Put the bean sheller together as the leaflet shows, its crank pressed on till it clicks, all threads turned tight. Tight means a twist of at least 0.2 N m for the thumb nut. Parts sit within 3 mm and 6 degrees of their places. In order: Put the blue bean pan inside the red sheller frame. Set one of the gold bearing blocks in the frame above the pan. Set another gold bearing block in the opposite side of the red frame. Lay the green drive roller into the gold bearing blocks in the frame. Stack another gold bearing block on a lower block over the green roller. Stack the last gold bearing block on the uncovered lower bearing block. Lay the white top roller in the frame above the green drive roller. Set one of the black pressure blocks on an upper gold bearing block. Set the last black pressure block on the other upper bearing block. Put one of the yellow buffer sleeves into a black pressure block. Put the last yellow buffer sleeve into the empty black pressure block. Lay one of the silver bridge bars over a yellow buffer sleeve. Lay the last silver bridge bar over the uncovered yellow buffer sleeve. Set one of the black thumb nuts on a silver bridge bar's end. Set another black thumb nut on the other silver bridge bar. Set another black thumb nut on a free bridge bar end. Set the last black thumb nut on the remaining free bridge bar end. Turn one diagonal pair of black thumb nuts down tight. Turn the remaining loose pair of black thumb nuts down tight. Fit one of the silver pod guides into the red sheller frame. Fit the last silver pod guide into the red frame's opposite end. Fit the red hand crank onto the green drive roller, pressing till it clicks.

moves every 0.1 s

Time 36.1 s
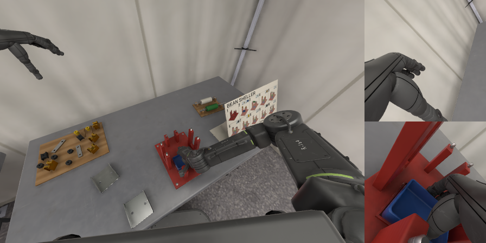C550 R504658317499600502449498586080t513492604i517584606m503586605r489586602l477583588e582577306 L402544345508596528475529408080t513510603i518411604m503410605r489410602l476412586e375549251

R501454500e507469507
R501444499e509461508
R501440499
R501440499
R500437499500501500500t500507500i500500499m500494500r500495500l500494503e508459503
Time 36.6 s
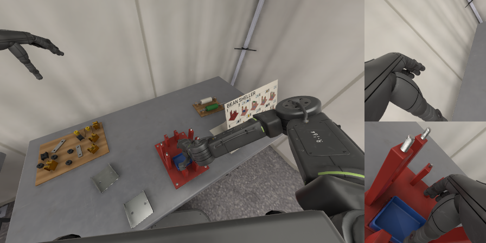C550 R504637318498600502449497586078t512493604i517582606m503586605r489586602l477583588e586564309 L402544345508596528475529408080t513510603i518411604m503410605r489410602l476412586e375549251

R501434499500503500500t500513500i500495499m500488500r500490500l500489504e506456502
R501430500500504500500t500513500i500494499m500488500r500489500l500489503e505453500 Le501501503
R503429503499506499500t500512500m500488500r500489500l500490501e504453497
R507432512499507499500t500506500i500494499m500490500r500489500l499499499e510454493 Le500499501
R514439525499508499500t500506500i500491499m500495500r500496500e516460488
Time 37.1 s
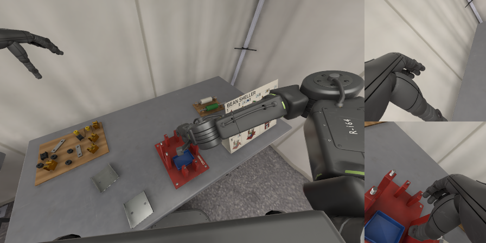C550 R504610319499600502454498589050t512509604i517574606m503569605r490571602l478568593e588546308 L402544345508596528475529408080t513510603i518411604m503410605r489410602l476412586e376549251

R521452540500509500500t500501500i500495500r500497500l499501499e521470485
R528469552500509500500t500507500i501500500m500499500r500497500l500497500e523483484
R532483560500508500500t500501500i500498500m500498500r500498500l500498500e521493486
R533493564500507500500t500505500i500496500r500498500l500498500e515500490
R534497566500507500500t501512498i500490499m500496499e512504493
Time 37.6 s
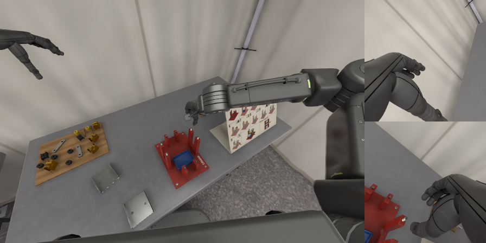C550 R514598339499600501464499593040t512514604i517567605m503566605r490567603l477568592e597539303 L402544345508596528475529408080t513510603i518411604m503410605r489410602l476412586e375549251

R534499566500507500500t501500500i500499500m500499500e505503497
R535500566500507500500t500497500i500501500
R535500565501507499500
R535500565501507499500
R534500565501507499500t500498500
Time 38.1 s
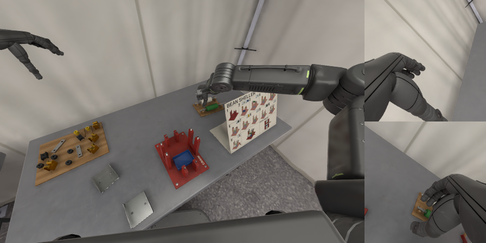C550 R527597365500600500473500596038t513515604i517566605m503565605r490566603l477567592e598540302 L402544345508596528475529408080t513510603i518411604m503410605r489410602l476412586e375549251

R528500555501506500500i500499500
R519501535
hold
hold
hold
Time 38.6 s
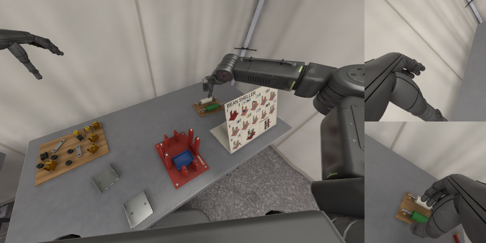C550 R535598379500600500478500598039t513514604i517565605m503565605r490566603l477567592e595542304 L402544345508596528475529408080t513510603i518411604m503410605r489410602l476412586e375549251

hold
hold
hold
R500500499
hold
R500500498
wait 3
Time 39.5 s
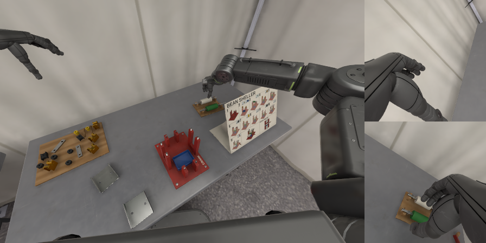C550 R535598379500600501478499598039t513513604i517565605m503565605r490566603l477567592e595542304 L402544345508596528475529408080t513510603i518411604m503410605r489410602l476412586e375549251

B500500504
B498502515
B495505531
B492509547
B490511559
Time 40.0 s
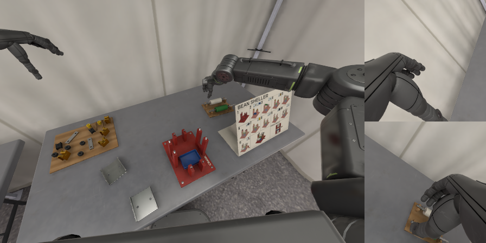C550 R534598378499600501478499598039t513513604i517565605m503565605r490566603l477567592e594542303 L402544345507596528475529407080t513510603i518411604m503410605r489410602l476412586e374549250

B488512568
B487512573
B487512574
R502500499 B488511570
B490510562
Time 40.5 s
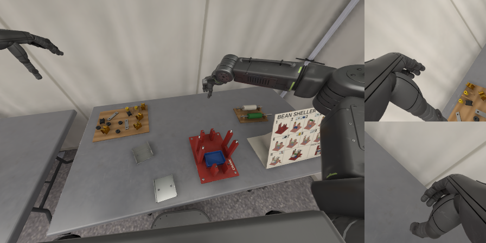C550 R535598379500600501478499598039t513513604i517565605m503565605r490566603l477567592e595542304 L402544345508596528475529408080t513510603i518411604m503410605r489410602l476412586e376549251

B492508549
B494506534
B497503518
B500502511
B503503518
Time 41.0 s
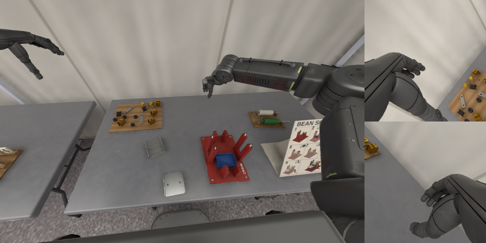C550 R535598379500600501478499598039t513513604i517565605m503565605r490566603l477567592e595542305 L403544345508596528475529408080t513510603i518411604m503410605r489410602l476412586e376549252

B506506534
B508509550
B510512562
B511514570
B511514574
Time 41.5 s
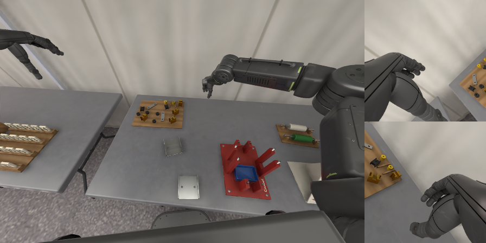C550 R535598379500600501478499598039t513513604i517565605m503565605r490566603l477567592e598542301 L402544345508596528475529408080t513510603i518411604m503410605r489410602l476412586e377549254

B511514573
B510513568
B509511559
B507508546
B505505530
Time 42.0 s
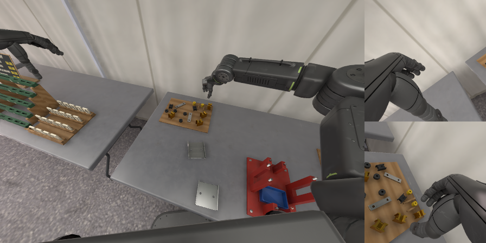C550 R535598379500600501478499598039t513513604i517565605m503565605r490566603l477567592e597542303 L402544345508596528476529408080t513510603i518411604m503410605r489410602l476412586e377549252

B502502513
hold
hold
hold
hold
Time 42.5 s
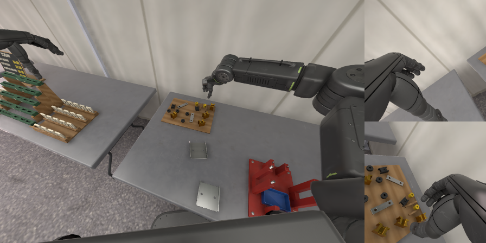C550 R534598379500600501478499598039t513513604i517565605m503565605r490566603l477567592e594542304 L402544345507596528475529408080t513510603i518411604m503410605r489410602l476412586e375549251

hold
hold
hold
hold
R501521499
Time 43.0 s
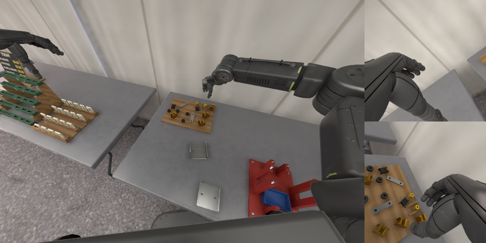C550 R535598379500600501478499598039t513513604i517565605m503565605r490566603l477567592e595542304 L402544345508596528475529408080t513510603i518411604m503410605r489410602l476412586e375549251

R501542499
R501561499
R502567499e491530507
R502569499
R502569498500500500500
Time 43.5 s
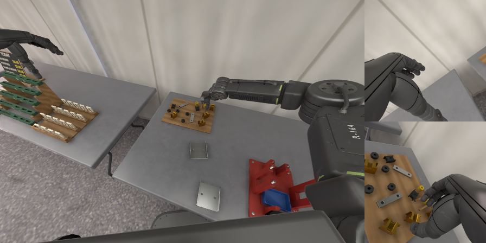C550 R535621379500600500478500598039t513513604i517565605m503565605r490566603l477567592e593552306 L402544345508596528475529408080t513510603i518411604m503410605r489410602l476412586e375549251

R502569498
R502565498
R502547499500500500500
R501526499
hold
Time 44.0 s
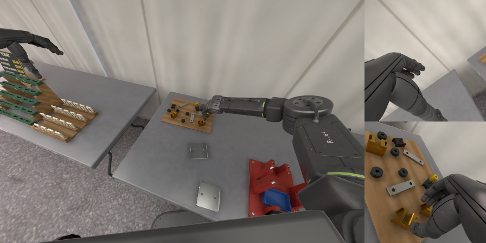C550 R535642379500600500478500598039t513513604i517565605m503565605r490566603l477567592e588564307 L402544345508596528475529408080t513510603i518411604m503410605r489410602l476412586e375549251

hold
hold
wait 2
R500500499502499494500
R498500500503497488500e486495507
R497500500505496482500
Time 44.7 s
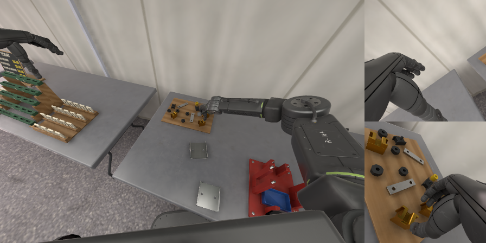C550 R535642379505600501477500597039t513513604i517565605m503565605r490566603l477567592e587564308 L402544345508596528475529408080t513510603i518411604m503410605r489410602l476412586e375549251

R497499501505496480500
R497499500506497479500
R497499500506497481500
R498499500504498486500
hold
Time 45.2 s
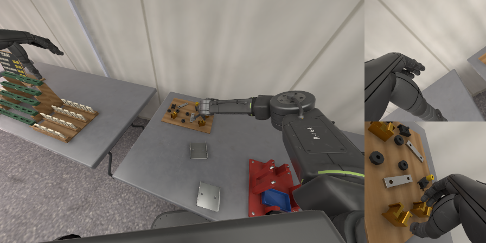C550 R535642380530595509473500596039t513513604i517565605m503565605r490566603l477567592e580563311 L402544345508596528475529408080t513510603i518411604m503410605r489410602l476412586e375549251

hold
hold
hold
hold
R501517499500499500500
R502533498
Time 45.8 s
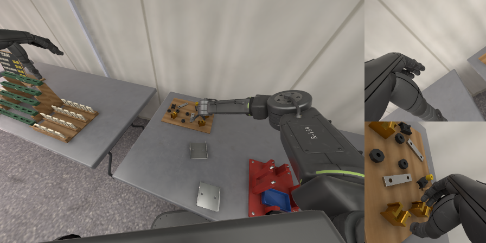C550 R535643380533594509472500596039t513513604i517565605m503565605r490566603l477567592e578564312 L402544345508596528475529408080t513510603i518411604m503410605r489410602l476412586e375549251

R502544498501499500500e483527500
R501542498e483526499
R501534499
R500525499
R501514499500500500500
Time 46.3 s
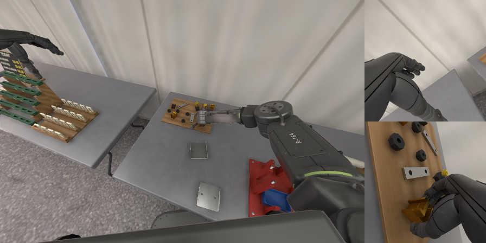C550 R535658380533594510471500596039t513513604i517565605m503565605r490566603l477567592e573573311 L402544345508596528475529408080t513510603i518411604m503410605r489410602l476412586e375549251

hold
hold
R501500499t500502500i500497500m500497500r500497500l500497500
Rt500505500i500495500m500495500r500494500l500495500
Rl500495500
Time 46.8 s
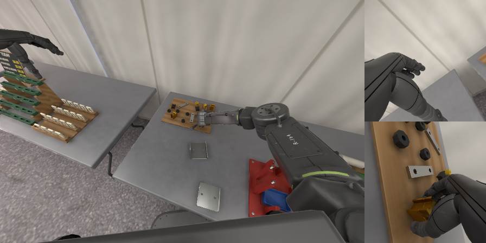C550 R535660380533594510471500596033t513516604i517561605m503561605r490562603l477564592e572574311 L402544345508596528475529408080t513510603i518411604m503410605r489410602l476412586e375549251

Rt500504500i500495500m500495500r500494500l500495500
Rt500503500i500495500m500495500r500494500l500495500
Rt500503500i500495500m500495500r500494500l500495500
Rt500503500i500495500m500495500r500494500l500495500
Rt500504500i500495500m500495500r500494500l500495500
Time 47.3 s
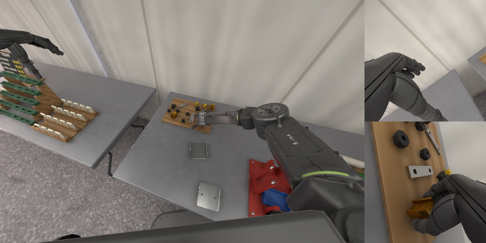C550 R535660380533594510471500596023t513519604i517555606m503555605r490554603l477556592e572574311 L402544345508596528475529408080t513510603i518411604m503410605r489410602l476412586e375549251

Rt500501500i500499500m500499500l500494500
Rt500507499i500497499r500498499
Rt500513497i500495498m500499499r500497499
Rt501516495i500493497m500497498
R501498499t500515496
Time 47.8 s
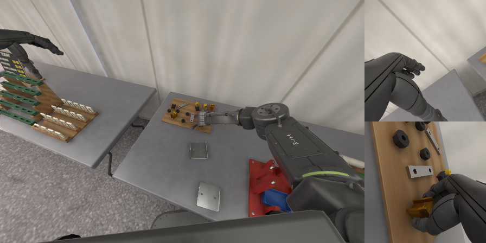C550 R535660380533594510471500596021t514521604i518555605m503555605r489553603l477551592e572574311 L402544345508596528475529408080t513510603i518411604m503410605r489410602l476412586e375549251

R501494499t500515496i500490497m500495498l500499500
R501488499r501496499
R501478499l500499500
R500468499i499491498m501496499
R500459499
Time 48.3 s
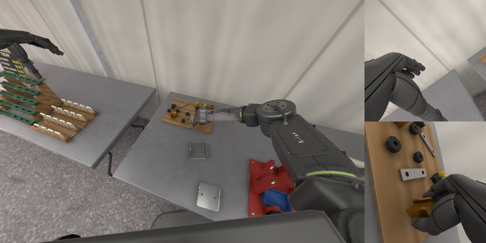C550 R535653380533594510471500596021t514521604i518555605m503554605r490552603l477550592e575571311 L402544345508596528475529408080t513510603i518411604m503410605r489410602l476412586e375549251

R501457499e513473502
R501467498e508479502
R501481498
hold
hold
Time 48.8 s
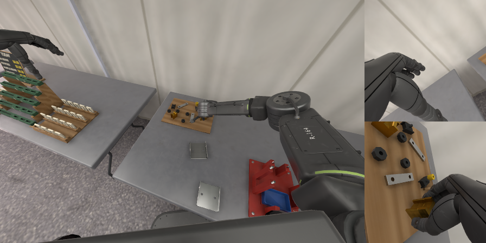C550 R535644380533594510471500596021t514521604i517555605m504554605r490552603l477550592e578564311 L402544345508596528475529408080t513510603i518411604m503410605r489410602l476412586e375549251

hold
R496488492500492500500t498516496
R492478486500485500500
R489469480500478500500
R489466478500476500500
R488466477499475500500
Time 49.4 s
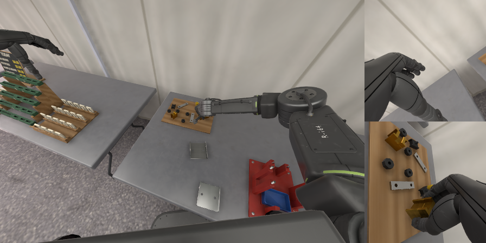C550 R532638376531594515457500590021t514521604i517555605m504554605r490552603l477550592e584558310 L402544345508596528475529408080t513510603i518411604m503410605r489410602l476412586e375549250

R488466477499475500500e519473493
R488466477499475500500e516472492
R488465477499475501500e515470492
R488465476499475501500e511471493
R488465477499475501500
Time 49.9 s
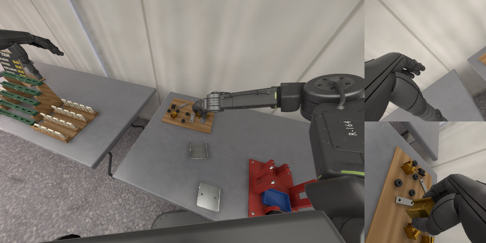C550 R527625368524594524429501570021t514521605i517555605m504554605r490552603l477550592e592548306 L402544345508596528475529408080t513510603i518411604m503410605r489410602l476412586e375549251

R488466477499475500500
R488466477499476500500e507474492
R487467477499475500500e509479491
R487467476499475500500
R487469476500475501500
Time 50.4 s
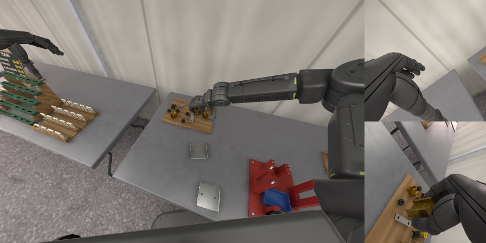C550 R521611358514594530408501540021t514521605i517555605m504554605r490552603l477550592e595538303 L402544345508596528475529408080t513510603i518411604m503410605r489410602l476412586e375549251

R485472475500475501500
R485475474500475501500
R484478472499475500500
R483481471499475500500
R483484470499475500500e501503500
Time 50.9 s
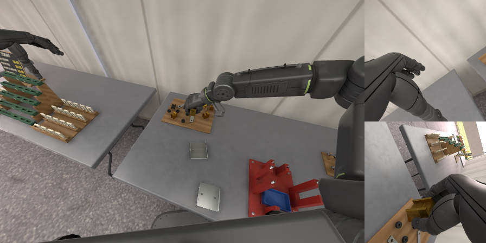C550 R514601349503594533400501507021t514521605i517555605m504554605r490552603l477550592e597534301 L402544345508596528475529408080t513510603i518411604m503410605r489410602l476412586e375549251

R482488468499475500500e499505502
R481491467499475500500e497507504
R480494466499475500500e495510506
R479496465499475500500e492511508
R479498465500475500500e489509509
